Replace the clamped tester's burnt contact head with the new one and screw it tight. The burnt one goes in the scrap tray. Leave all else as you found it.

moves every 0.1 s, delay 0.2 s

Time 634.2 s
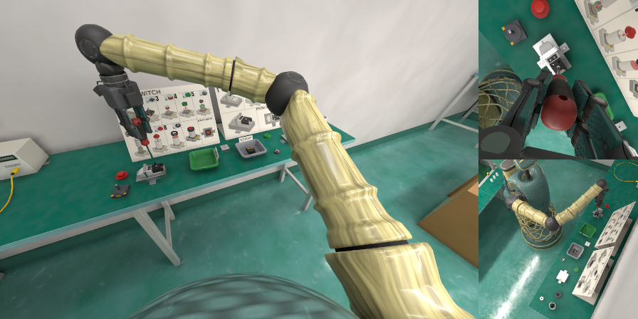C541 R420569370500600499533501594030e537540362 E494541

hold
hold
R501501500e502496499
R500503500e503492498
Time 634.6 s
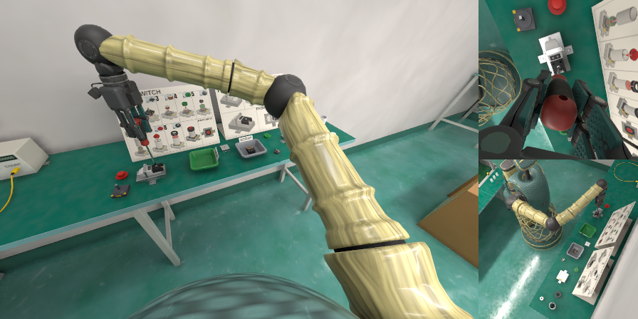C541 R420569369500600500522500598030e536541362 E494541

R500506500e503491498
R500508500500501500500e504492498
R500506500500508500500e502496499
R500506500500517500500
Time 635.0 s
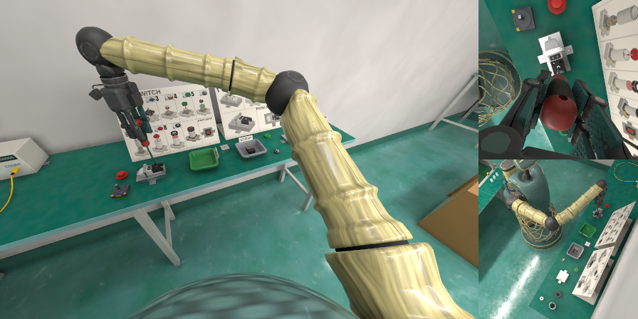C541 R420571369500600500523500597030e538537362 E494541

R500506500500531499500
R500506500500544500500e501490497
R499506499500551499500e501490496
R499506500500552499500e500490496
